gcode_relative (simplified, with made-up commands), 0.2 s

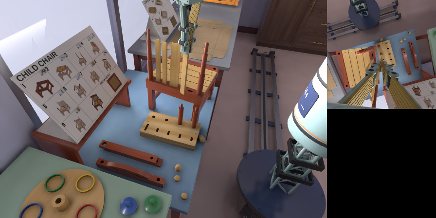R 629 89 462, 0 1 -100, 41 91 1, 7. Base. Camera 479 778 819, 24 -68 -70, -94 -33 0

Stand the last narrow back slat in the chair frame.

G91 G1 X-11.3 Y-27.2 Z-0.3 A0.1 B-0.2 C7.5 S0.0
